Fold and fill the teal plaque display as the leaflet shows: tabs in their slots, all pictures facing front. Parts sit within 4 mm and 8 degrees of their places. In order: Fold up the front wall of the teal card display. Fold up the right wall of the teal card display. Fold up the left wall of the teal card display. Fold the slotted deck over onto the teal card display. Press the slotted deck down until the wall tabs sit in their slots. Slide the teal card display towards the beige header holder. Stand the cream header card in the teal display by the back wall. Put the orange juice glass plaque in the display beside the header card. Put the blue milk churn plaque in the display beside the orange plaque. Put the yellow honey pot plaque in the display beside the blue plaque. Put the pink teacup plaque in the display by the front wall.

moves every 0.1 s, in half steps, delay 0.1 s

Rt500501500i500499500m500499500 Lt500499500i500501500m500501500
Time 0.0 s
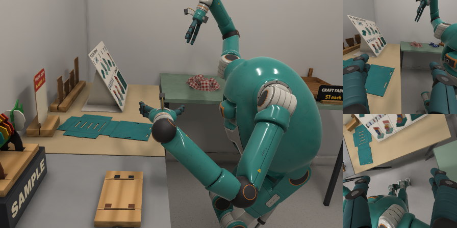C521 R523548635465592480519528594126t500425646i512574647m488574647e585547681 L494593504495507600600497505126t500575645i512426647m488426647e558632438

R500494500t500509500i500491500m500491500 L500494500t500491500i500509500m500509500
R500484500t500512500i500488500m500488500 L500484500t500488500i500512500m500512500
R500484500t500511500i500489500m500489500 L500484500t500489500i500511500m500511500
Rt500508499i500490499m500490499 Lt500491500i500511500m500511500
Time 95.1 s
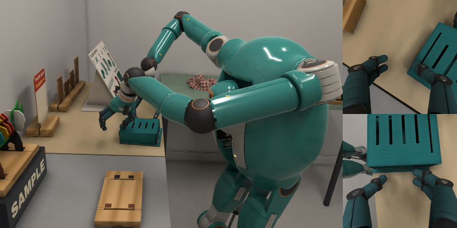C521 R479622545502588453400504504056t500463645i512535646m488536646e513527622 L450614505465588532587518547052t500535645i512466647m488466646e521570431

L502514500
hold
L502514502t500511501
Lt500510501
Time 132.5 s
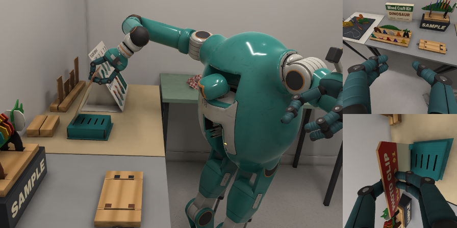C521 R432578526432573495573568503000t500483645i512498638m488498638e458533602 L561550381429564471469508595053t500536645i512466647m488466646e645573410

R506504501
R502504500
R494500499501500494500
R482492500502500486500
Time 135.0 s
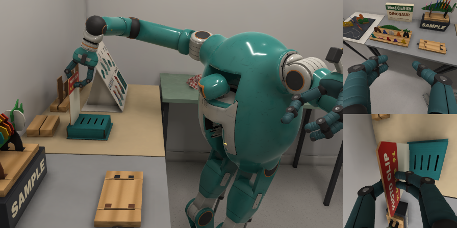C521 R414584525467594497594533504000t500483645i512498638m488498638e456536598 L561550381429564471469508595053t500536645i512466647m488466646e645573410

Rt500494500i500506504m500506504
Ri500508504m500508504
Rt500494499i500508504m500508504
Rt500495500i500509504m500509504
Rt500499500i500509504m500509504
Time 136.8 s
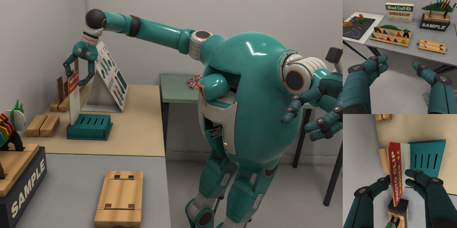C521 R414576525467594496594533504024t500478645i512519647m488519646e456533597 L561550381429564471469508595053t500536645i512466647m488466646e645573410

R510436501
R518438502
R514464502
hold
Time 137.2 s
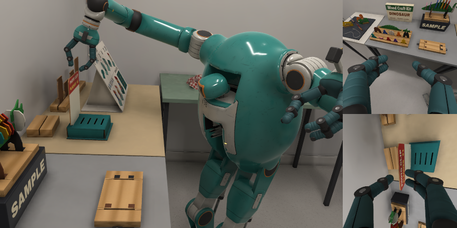C521 R416563525467594497594533504024t500478645i512519647m488519646e457527596 L561550381429564471469508595053t500536645i512466647m488466646e645573410

hold
hold
hold
R500500498
B500499500
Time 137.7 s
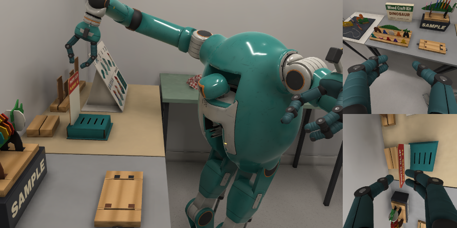C521 R417561525467594497594533504024t500478645i512519647m488519646e457526596 L561550381429564471469508595053t500536645i512466647m488466646e645573410

R500500496 B499498500
R500500496 B499497500
R502500496 B499497501
R503500494 B499496501
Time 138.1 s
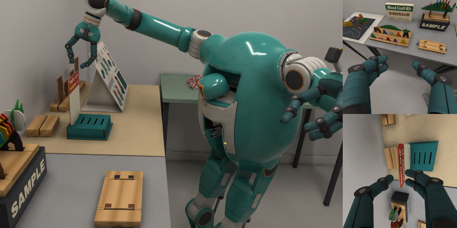C521 R417561525467594497594533504024t500478645i512519647m488519646e457526596 L561550381429564471469508595053t500536645i512466647m488466646e645573411

R503500490 B499496501
R503500490 B499495500
R503500490 B498494501
R503500490 B498493501
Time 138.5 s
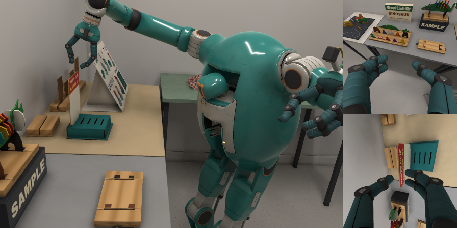C521 R417561525467594497594533504024t500478645i512519647m488519646e456526596 L561550383429564471469508595053t500536645i512466647m488466646e644573413

R505500491 B498493501
R505500489 B498492501
R506500485500502500500 B498491501
R506500485 B497491501
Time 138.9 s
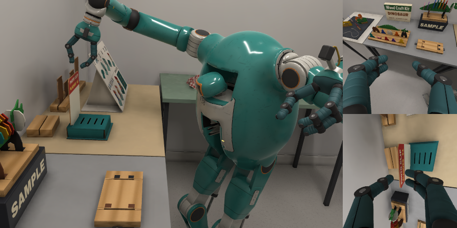C521 R417561525467594497594533504024t500478645i512519647m488519646e454526597 L560550386429564471468508595053t500536645i512466647m488466646e644573416

R504500484 B497491501
R506500483 B497490502
R506500481 B497489502
R506502483 B497488502
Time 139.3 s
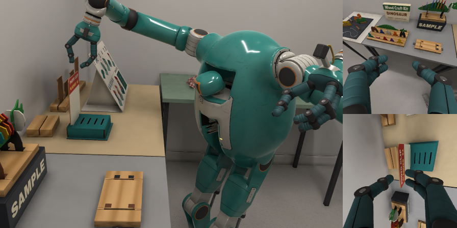C521 R417561525467594497594533504024t500478645i512519647m488519646e452527597 L560550390429564471468508594053t500536645i512466647m488466646e643573421

R506500483 B497488501
R508500481500502500500 B496488501
R509500479 B496487502
R509500477 B496486502
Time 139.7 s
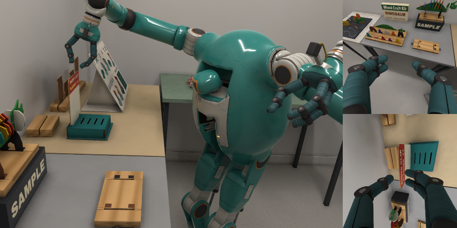C521 R416561525467594497594533504024t500478645i512519647m488519646e449527598 L558550395429564470468508594053t500536645i512466647m488466646e642573426

R507500479 B496486502
R507500479 B496486502
R509500475 B496486502
R509500475500502500500 B496485502
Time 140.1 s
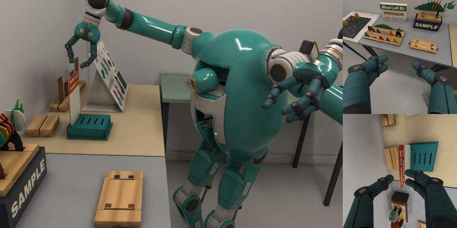C521 R416561526467594497594533504024t500478645i512519647m488519646e446527599 L557550402429564470467508594053t500536645i512466647m488466646e641573433

R509500475 B496485502
R507500475 B496484502
R509500475 B496484502
R509500475 B495484502
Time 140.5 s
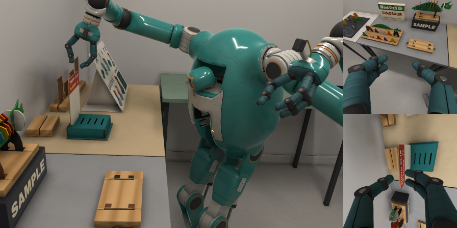C521 R416561526467594497594533504024t500478645i512519647m488519646e443526599 L556550408430564469467508594053t500536645i512466647m488466646e639573440

R510500473498502500500 B495484502
R510500473 B495484503
R510500473 B495484503
R510500473 B496483502
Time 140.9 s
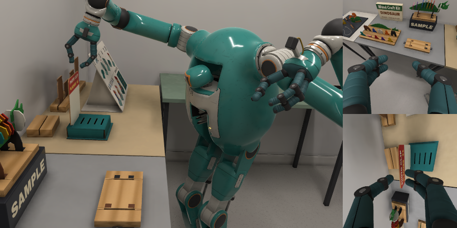C521 R416561526467594496594533503024t500478645i512519647m488519646e441526600 L555550415430564469466508594053t500536645i512466647m488466646e638573447

R510500473 B496483502
R508500473500502500500 B495483502
R510500471 B495483502
R512498472 B495483502
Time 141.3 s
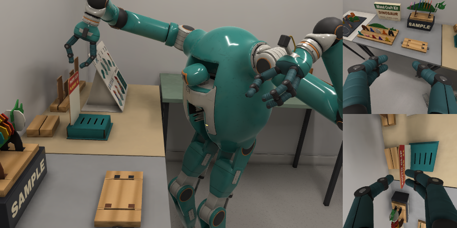C521 R416561526467594496594533503024t500478645i512519647m488519646e439526600 L553550422430564468465508593053t500536645i512466647m488466646e636573455

R510500473 B495483503
R508502473500502500500 B495484503
R508500473 B496484502
R510500473 B496484502
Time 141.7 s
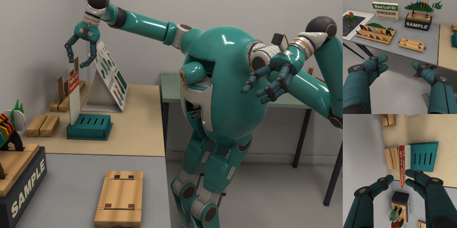C521 R416561526467594496594533503024t500478645i512519647m488519646e437526600 L552550429430564468464508593053t500536645i512466647m488466646e634573463

R510500473 B495483502
R508500475 B495484502
R510500475500502502500 B496484502
R509500473 B496484502
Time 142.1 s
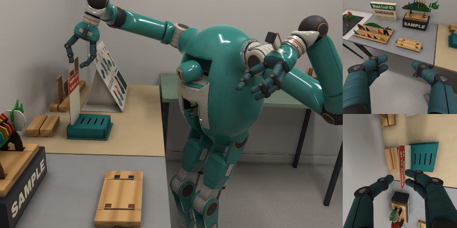C521 R416561527467594496594533504024t500478645i512519647m488519646e436526601 L550550436431564467464508593053t500536645i512466647m488466646e632573470

R509500473 B496485502
R508500477 B496485502
R510500477 B496485503
R508500477500502500500 B495486502
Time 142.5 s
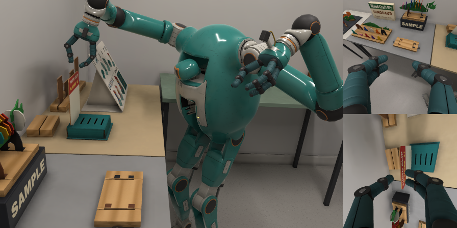C521 R415561527467594497594534503024t500478645i512519647m488519646e436525601 L548550442431564467463508593053t500536645i512466647m488466646e630573477

R508500477 B496486502
R510500477 B496486502
R508500477 B496487502
R506500479 B496488502
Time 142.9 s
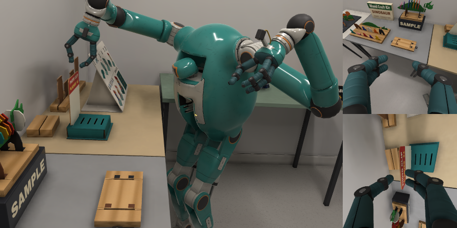C521 R416561527467594497594533503024t500478645i512519647m488519646e436525601 L547550449431564467463508592053t500536645i512466647m488466646e629573484

R507498481 B497488502
R508500481500502500500 B497488501
R505502483 B497489501
R505500485 B497490501
